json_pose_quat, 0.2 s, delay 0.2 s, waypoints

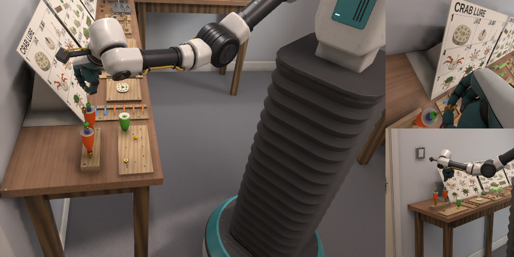R 562 -456 182, 0 0 -100, -7 -100 0, 0, tips 18 35 106, 19 56 108, 6 44 65, -10 41 58, -21 40 52. Base. Camera 949 247 691, -61 -49 -62, -69 72 10
{"arm": {"position": [0.562, -0.456, 0.182], "rotation": [0.002, 0.999, -0.035, -0.002], "gripper": 0.000, "thumb": [0.018, 0.035, 0.106], "index": [0.019, 0.056, 0.108], "middle": [0.006, 0.044, 0.065], "ring": [-0.010, 0.041, 0.058], "little": [-0.021, 0.040, 0.052]}, "base": [0.000, 0.000, 0.000]}

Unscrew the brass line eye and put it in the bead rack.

{"arm": {"position": [0.563, -0.458, 0.182], "rotation": [0.001, 0.957, 0.291, -0.001], "gripper": 0.001, "thumb": [0.020, 0.052, 0.096], "index": [0.022, 0.039, 0.096], "middle": [0.006, 0.045, 0.063], "ring": [-0.010, 0.041, 0.057], "little": [-0.021, 0.041, 0.052]}}
